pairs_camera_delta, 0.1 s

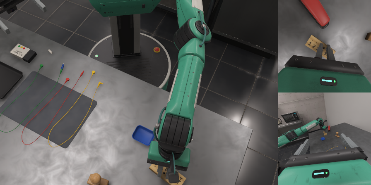R -323 -211 729, 70 68 -21, -70 62 -36, 110. L 75 246 783, -7 72 69, -98 -19 11, 14. Camera 839, 1 -49 -87

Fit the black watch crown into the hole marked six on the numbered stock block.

R: position x=+0 y=+0 z=+0 rotation rx=-0.1 ry=+0.0 rz=+0.0 | L: position x=+0 y=+1 z=+4 rotation rx=-0.1 ry=-0.1 rz=+0.0
